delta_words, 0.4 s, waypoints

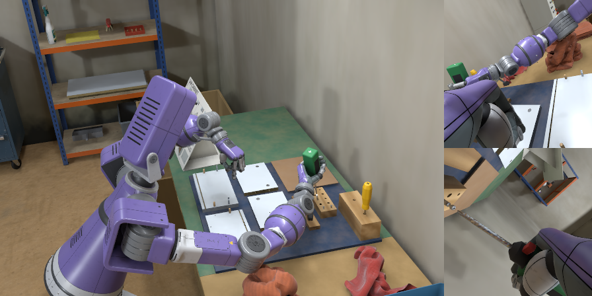R 300 953 1535, 83 -23 51, -54 -9 84, 0, tips 15 45 119, 22 57 121, 4 48 121, -12 54 120. L -20 997 1558, 7 98 -17, -75 16 64, 0, tips 21 -44 80, 17 -48 125, 6 -44 74, -10 -40 66. Base. Camera 1999, -3 49 87, 100 6 0

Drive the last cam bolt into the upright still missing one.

R left 2 near 1 tipaway 0t504535477i498485495m501492496r500498500 L right 0t500501500i500500500m500500500r500500500 B500500500
